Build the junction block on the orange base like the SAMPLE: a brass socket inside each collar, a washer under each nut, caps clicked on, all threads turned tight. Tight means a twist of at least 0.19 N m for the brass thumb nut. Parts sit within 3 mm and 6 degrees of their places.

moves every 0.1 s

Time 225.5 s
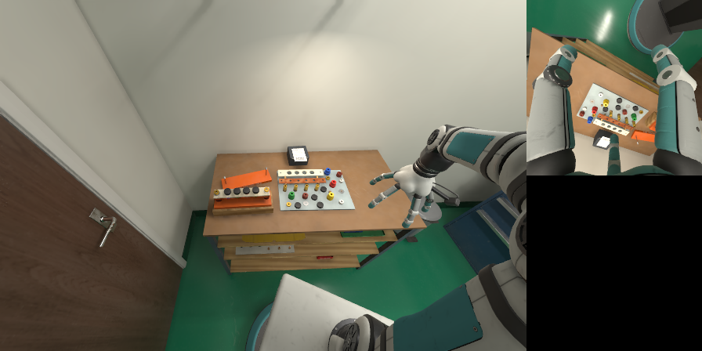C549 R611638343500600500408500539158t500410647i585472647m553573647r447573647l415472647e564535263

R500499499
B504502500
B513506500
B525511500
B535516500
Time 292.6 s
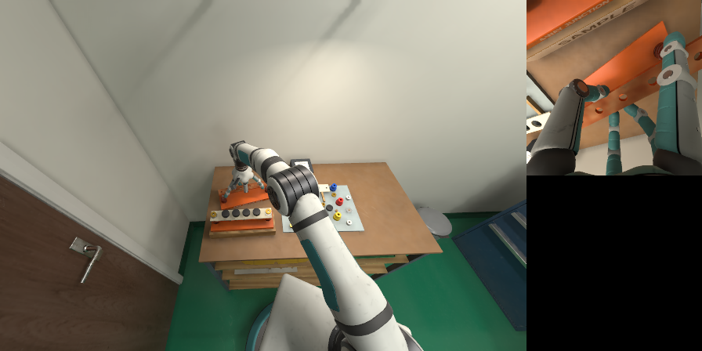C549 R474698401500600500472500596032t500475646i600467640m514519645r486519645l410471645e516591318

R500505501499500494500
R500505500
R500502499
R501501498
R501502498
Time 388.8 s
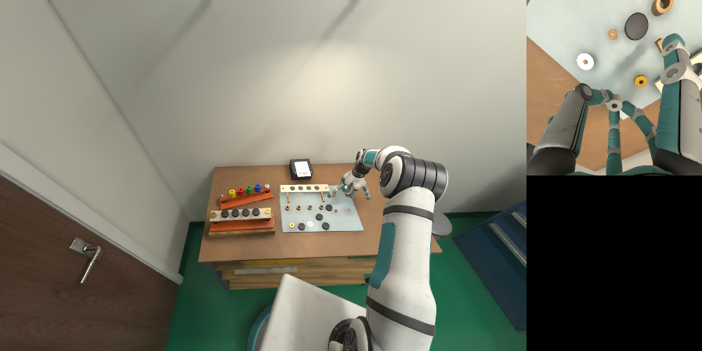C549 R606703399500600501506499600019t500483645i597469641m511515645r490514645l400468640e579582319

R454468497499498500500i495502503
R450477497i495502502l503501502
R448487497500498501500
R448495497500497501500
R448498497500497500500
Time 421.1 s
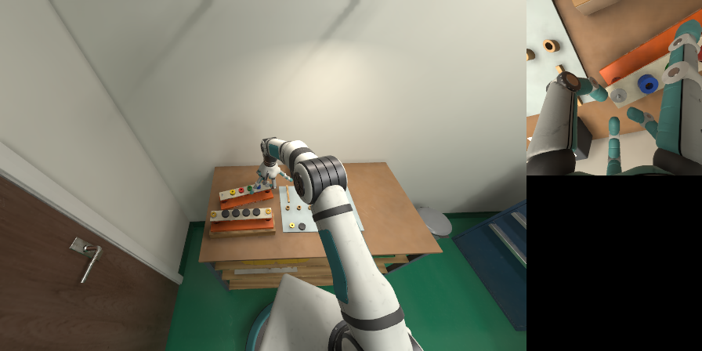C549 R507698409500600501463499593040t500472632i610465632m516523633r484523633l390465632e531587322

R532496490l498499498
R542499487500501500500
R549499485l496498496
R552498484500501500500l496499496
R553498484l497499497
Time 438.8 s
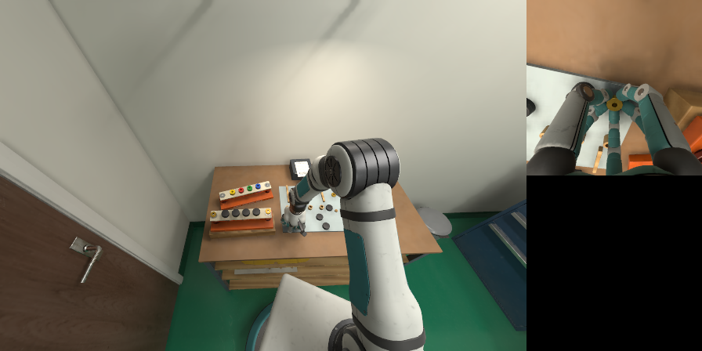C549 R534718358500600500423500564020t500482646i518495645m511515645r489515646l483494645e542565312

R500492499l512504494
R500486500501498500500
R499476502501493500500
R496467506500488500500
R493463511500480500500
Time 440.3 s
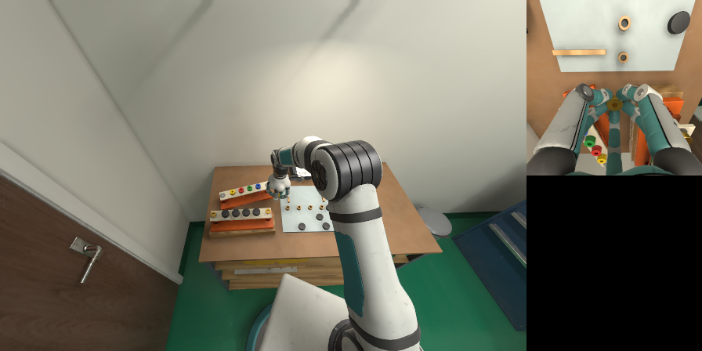C549 R517696388500600499420500440020t500482646i518494646m512515646r490515646l483495646e536568313

R483498530501464500500
R483499529501464500500
R484499526500464501500
R487499522500466501500
R490498518501469500500
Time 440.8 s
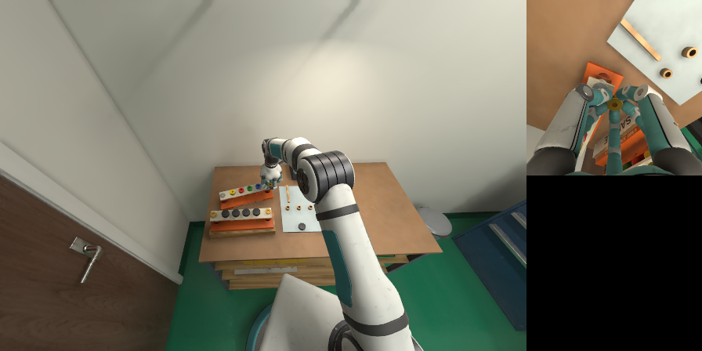C549 R507696405500600499481499402020t500482646i518494646m512515646r490515646l483495646e532582320

R493498513501476500500
R495499508501483500500
R497501504501490501500
R499502501
R501501499500499500500
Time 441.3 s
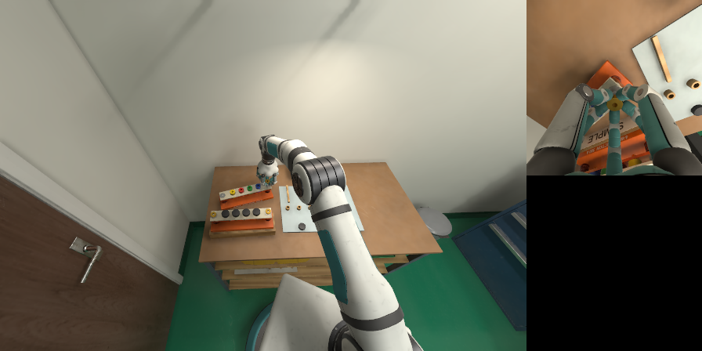C549 R504696410500600500510500400020t500482646i518494646m512515646r490515646l483495646e530587322

R501500499
hold
hold
hold
R500502498
R500505498
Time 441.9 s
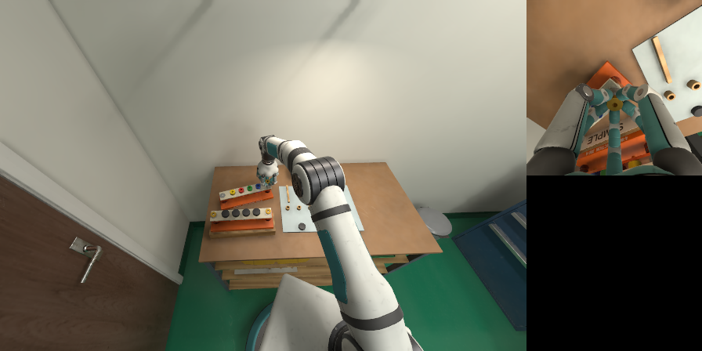C549 R504697410500600500510500401020t500482646i518494646m512515646r490515646l483495646e530588323

R500506498t501510495i487504493m491490494r510489492l512503494
R501505499
R501503499
hold
hold
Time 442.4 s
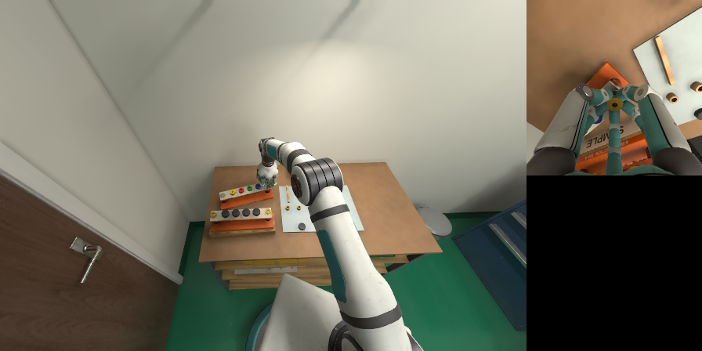C549 R504700410500600500510500401020t500482646i518495646m512515646r490515646l484495646e530589323

R501499498500511500500t501511494i486505492m489489492r511487491l513503493
R501499498500523500500t501512494i485505492m489488491r512487490l514503492
R501499498500536500500t501512493i484505491r512486489
R501499498500546500500t501512493
R501499498500550500500t501512493l514504492
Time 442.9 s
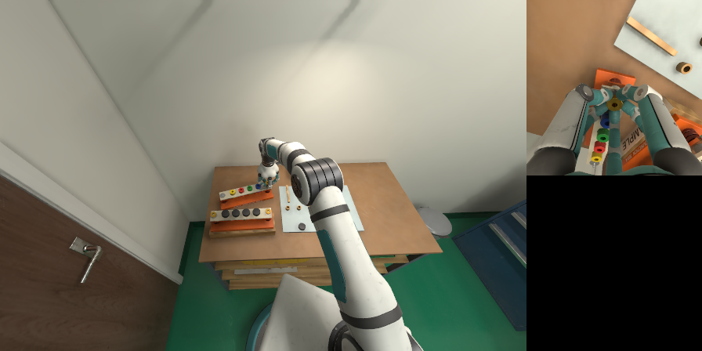C549 R504700410500600500452500412020t500482646i517494646m511515646r490515646l484494646e530589323

R501499498500551500500t501512493
R501499498500552500500t501512493
R501499498500552500500t501512493m488488491
R500499498500551500500t501512493i485506491l514503492
R500499498500551500500t501512494
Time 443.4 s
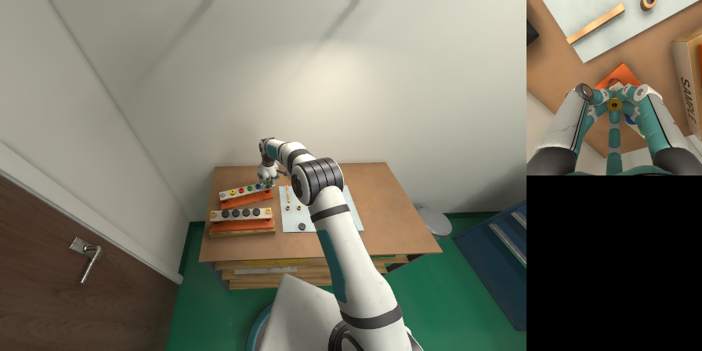C549 R504700410500600500400500491020t500482646i517495646m511515646r490515646l484495646e530589323

R500499498500552500500t501512494
R500499498500552500500t502512493
R500499498500551500500t502513493r512487490
R500499498500551500500t502513493
R500499498500551500500t502512493i484505491
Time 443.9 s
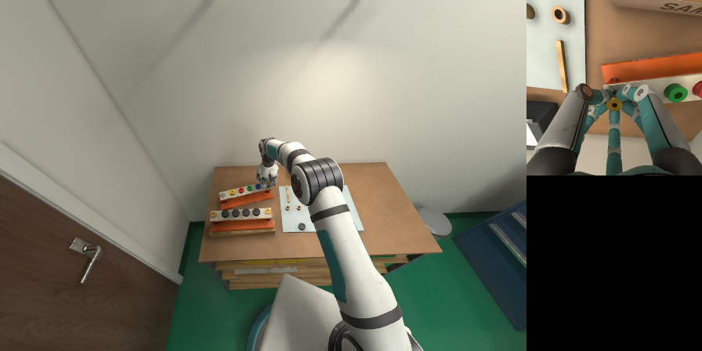C549 R504700410500600500429500571020t500482646i517495646m511515646r490515646l484494646e530589323

R500499498500551500500t502512493
R500499498500552500500t502512493
R500499499500552500500t502512494
R500499499501551500500t502512494
R500499499501551500500t502512494
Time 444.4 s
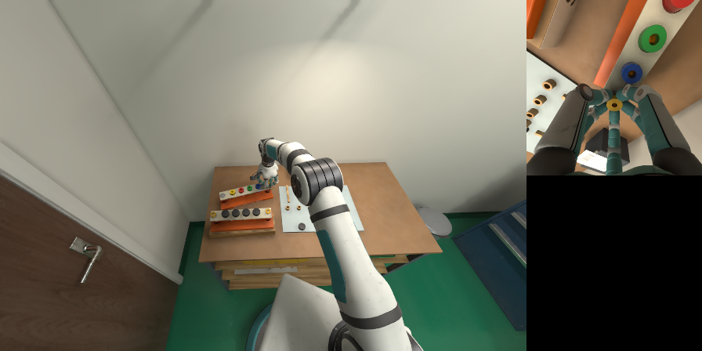C549 R504700410501600500528500596020t500482646i517495646m511515646r489515646l483494646e530589323

R500499499500552501500t502512493
R501499499500552501500t502512493l514504492
R501499499500551500500t502512493
R501499499500551500500t502512493
R501499499501551500500t502512493
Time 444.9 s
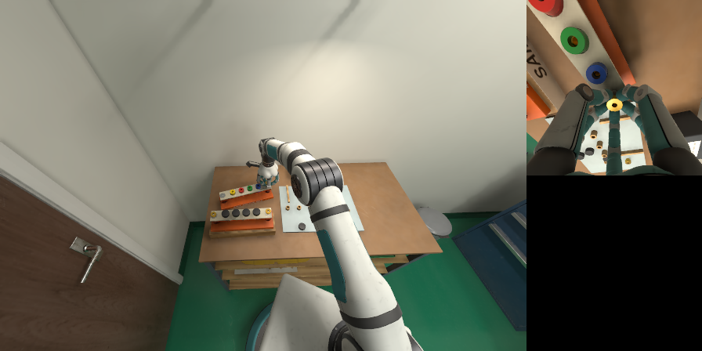C549 R504700410500600500595500530020t500482646i517495646m511515646r490515646l483495646e530589323

R501499499501552500500t502512493
R501499498500552500500t502512493
R501499498500551500500t502512493
R501499498500551500500t502512493
R501499498500552500500t502512493
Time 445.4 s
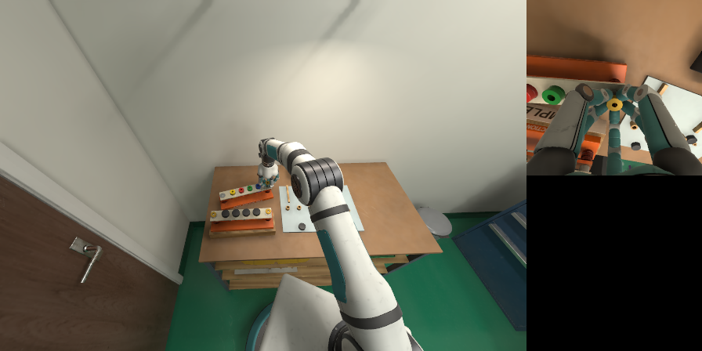C549 R504700410500600500578500438020t500482646i517495646m511515646r490515646l483495646e530589323

R501499498500551500500t502512494
R501499498500538500500t502512494
R501499498500517500500t502512494
Rt502513493
Rt502513493
Rt502512493i485505491m489488491r511487490l513503493
R501499498500499500500t501506497i493503496m494494496r506494496l506501497
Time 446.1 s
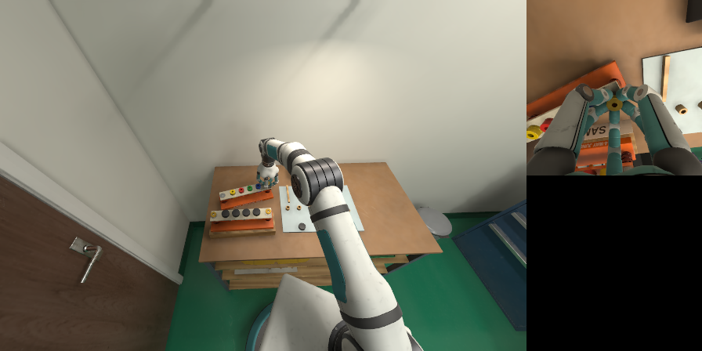C549 R504700410500600500544500410020t500482646i517495646m511515646r490515646l483495646e530589323

R501499498500497500500t500499500i500500501m500500501r501500500l500501500
R501499498500490500500i501500500m500501500r500501500l499500500
R501499498500482500500m500501500r500501500
R501499498500471500500t500500499i500500499m501501499r500501499l499500499
R500499498500458500500t500499499i501499499r499501499
